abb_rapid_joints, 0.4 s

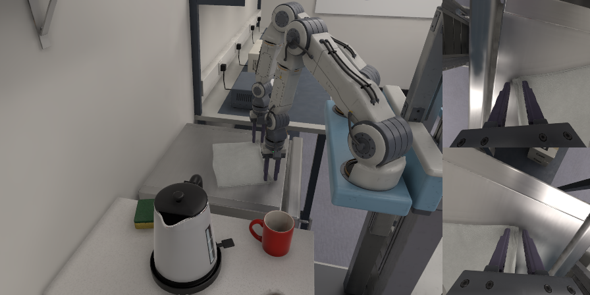R joints 25 52 118 1 9 -132, 612 -337 20, 0 0 -100, -96 -29 0, 26. L joints -47 52 119 -1 8 -26, 528 -77 20, 0 0 -100, 96 29 0, 26. Torso joints 822. Camera 490 878 745, 20 -82 -54, -97 -23 0
T_ROB_R: MoveAbsJ [24.6,52.4,118.2,0.5,9.5,-132.2], vmax, fine, tool0;
T_ROB_R: g_MoveTo 26.4;
T_ROB_L: MoveAbsJ [-46.6,52.1,119.3,-0.7,8.5,-25.9], vmax, fine, tool0;
T_ROB_L: g_MoveTo 26.2;
Set_torso [821.9];

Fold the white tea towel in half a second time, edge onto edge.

T_ROB_R: MoveAbsJ [24.4,50.0,119.3,0.4,10.8,-125.2], vmax, fine, tool0;
T_ROB_R: g_MoveTo 29.4;
T_ROB_L: MoveAbsJ [-45.9,48.8,119.6,-0.4,11.6,-33.8], vmax, fine, tool0;
T_ROB_L: g_MoveTo 29.2;
